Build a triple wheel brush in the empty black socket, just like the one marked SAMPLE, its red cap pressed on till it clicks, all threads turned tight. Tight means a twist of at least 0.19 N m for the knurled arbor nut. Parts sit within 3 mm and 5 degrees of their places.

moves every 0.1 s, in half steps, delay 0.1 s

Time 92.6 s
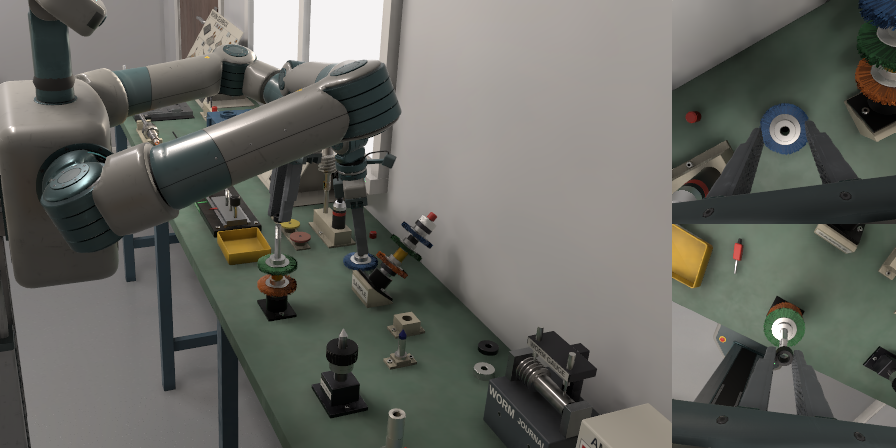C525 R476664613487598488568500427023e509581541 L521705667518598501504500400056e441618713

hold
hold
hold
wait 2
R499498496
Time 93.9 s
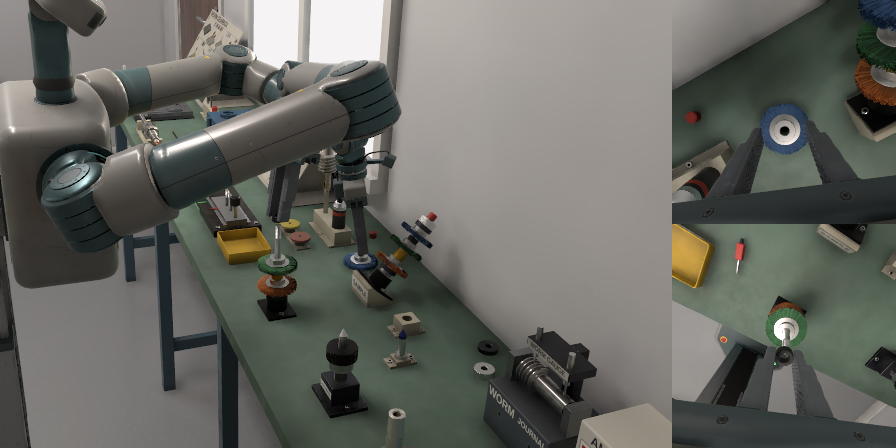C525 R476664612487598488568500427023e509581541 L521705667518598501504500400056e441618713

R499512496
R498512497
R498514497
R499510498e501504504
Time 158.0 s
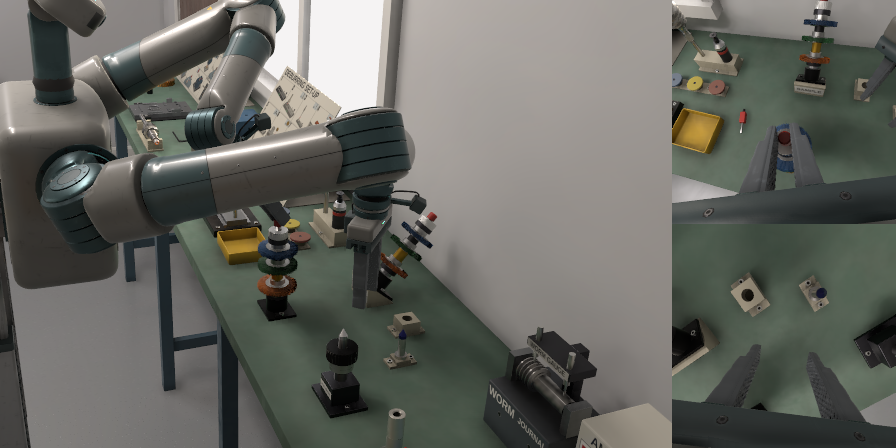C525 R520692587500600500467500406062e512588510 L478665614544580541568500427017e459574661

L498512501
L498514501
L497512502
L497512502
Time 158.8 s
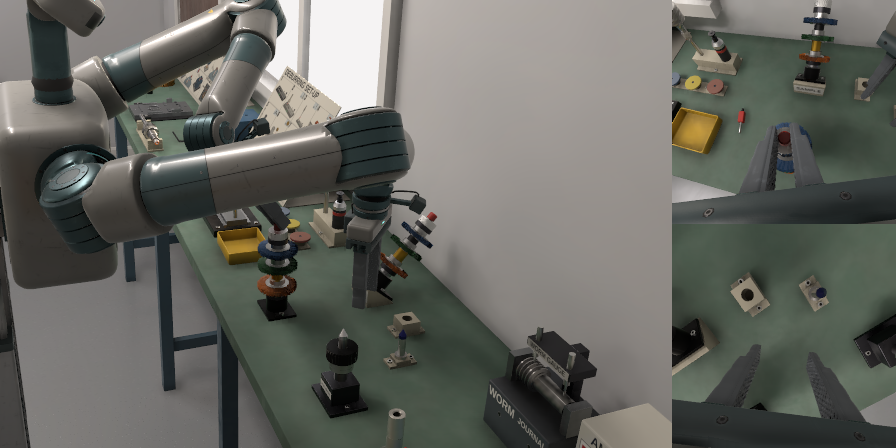C525 R520692587500600500467500406062e512588511 L478668613544580541568500427040e460575660

L497498500
hold
hold
hold
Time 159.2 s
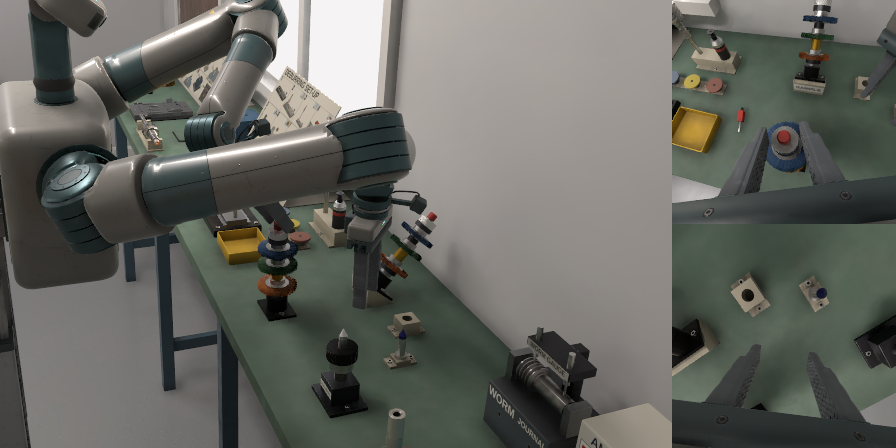C525 R520692587500600500467500406062e512588510 L478667613544580541568500427042e460575660

L497498502
hold
hold
hold
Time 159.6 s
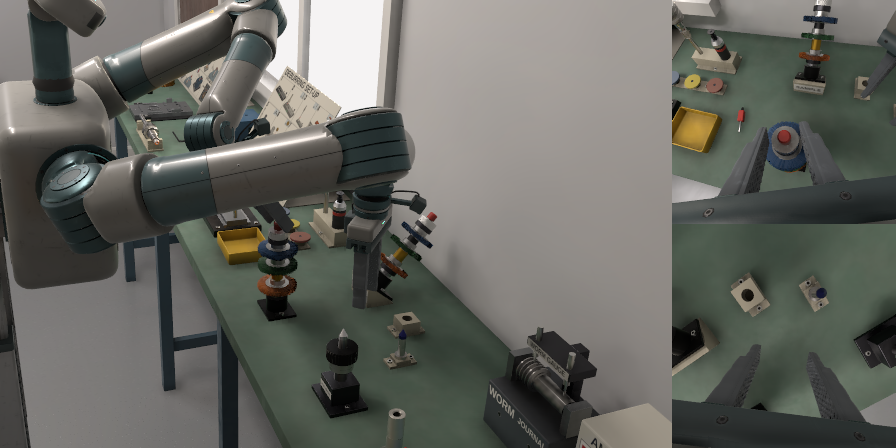C525 R520692587500600500467500406062e512588510 L478667613544580541568500427042e459575660

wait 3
L497500502
hold
hold
L500480513497500502500e484486529
L498458527493500508500
L491436552488500511500
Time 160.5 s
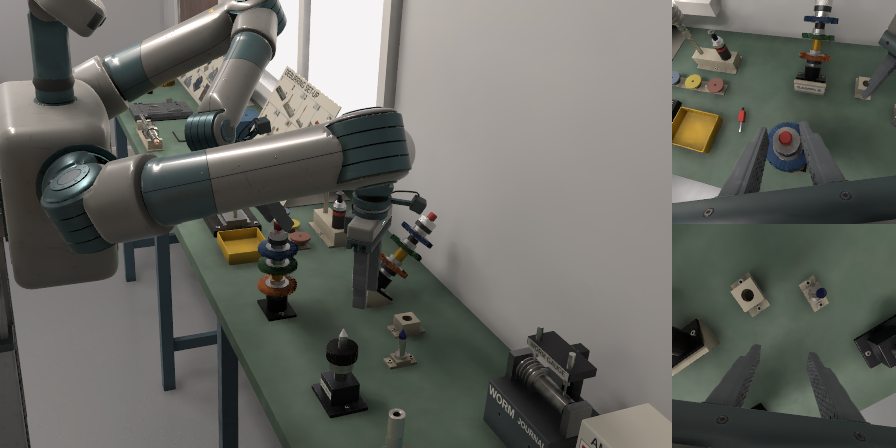C525 R520692587500600500467500406062e512588510 L478665615543581540568500427042e457573664

L481428574485500514500
L469432588485500516500
L462442589485500516500
L464456575488500514500
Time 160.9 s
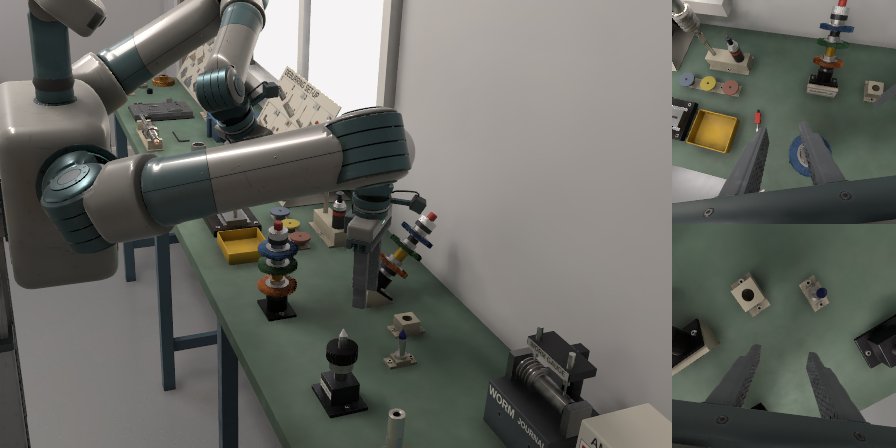C525 R520692587500600500467500406062e512588510 L474652630534589531568500426042e444569687

L472468556492500509500e438500581
L481482532
hold
hold
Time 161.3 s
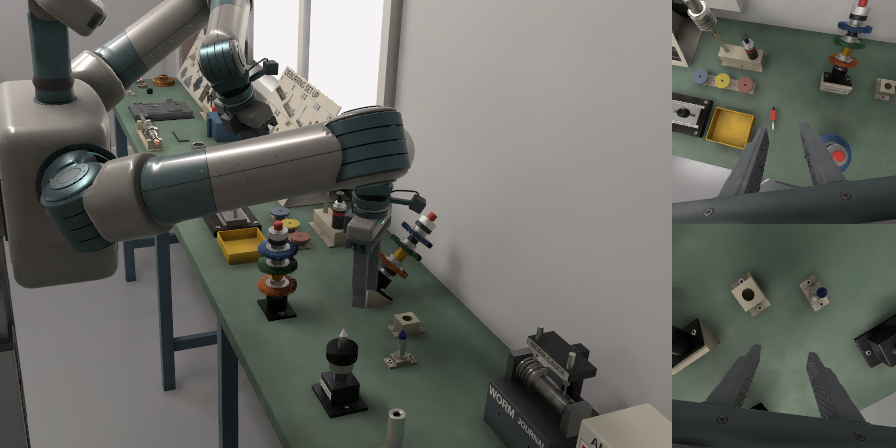C525 R520691587500600500467500406062e512588510 L471650636532590529568500426042e436569697

L498498501
L498498501
L498498501498500501500
hold
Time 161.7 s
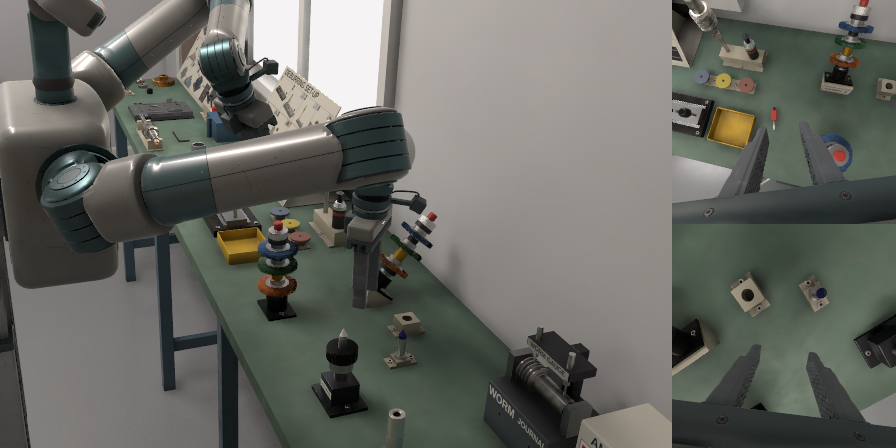C525 R520692587500600500467500406062e512588510 L471649636531590529568500426042e436569698

L497498500
hold
hold
hold
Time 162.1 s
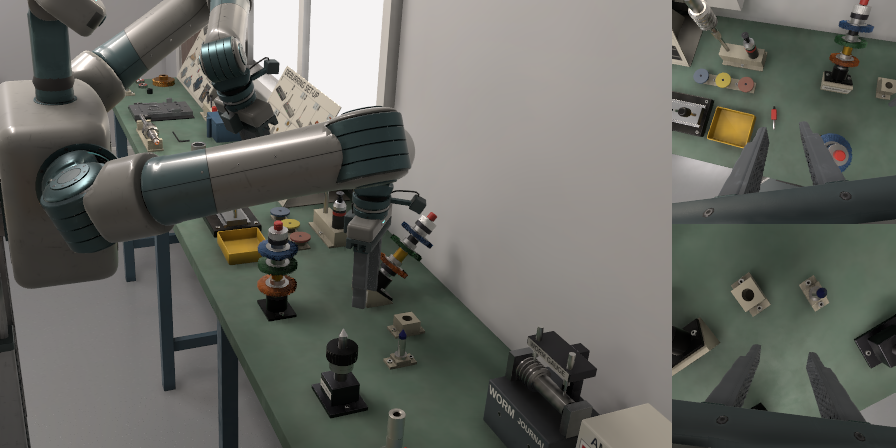C525 R520692587500600500467500406062e512588510 L471649636531591528568500426042e436569698

hold
hold
hold
hold
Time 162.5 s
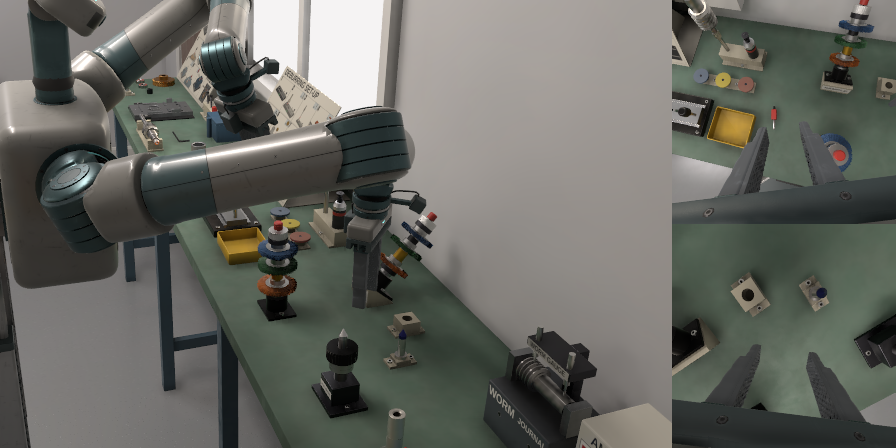C525 R520692587500600500467500406062e512588510 L471649636531591528568500426042e436569698

hold
hold
hold
hold
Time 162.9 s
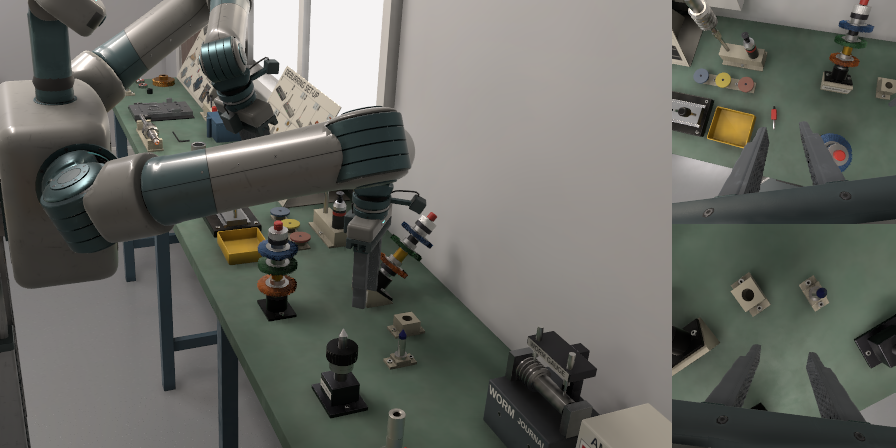C525 R520692587500600500467500406062e512588510 L471649636531591528568500426042e436569698

done
